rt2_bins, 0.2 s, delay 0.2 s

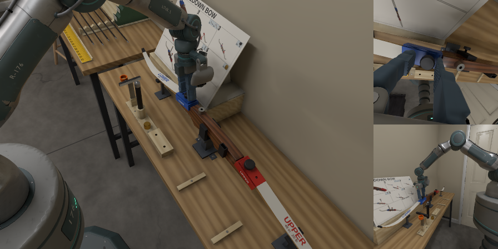R 584 306 174, 7 -19 -98, 27 -94 20, 45. Base. Camera 389 -381 843, 17 63 -76, 97 -23 3

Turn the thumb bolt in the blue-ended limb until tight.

0 127 129 128 128 128 129 241 128 128 128
